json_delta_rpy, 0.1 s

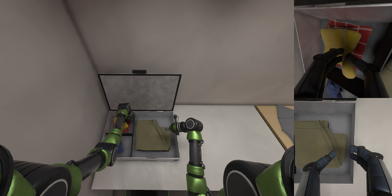R 437 -190 212, 34 0 -94, 10 -99 4, 31, tips 0 -24 146, 12 24 147, -12 24 146. L 568 204 76, 4 44 -90, 3 -90 -44, 3, tips 0 15 143, 12 -5 146, -12 -5 146. Base. Head 0 52. Camera 109 0 1003, 62 0 -79, 0 -100 0

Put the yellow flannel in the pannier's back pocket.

{"left": {"thumb": {"thumb_x": 0.0, "thumb_y": 12.1, "thumb_z": 5.0}, "index": {"index_x": 0.0, "index_y": -14.1, "index_z": 4.0}, "middle": {"middle_x": 0.0, "middle_y": -14.6, "middle_z": 4.0}}}
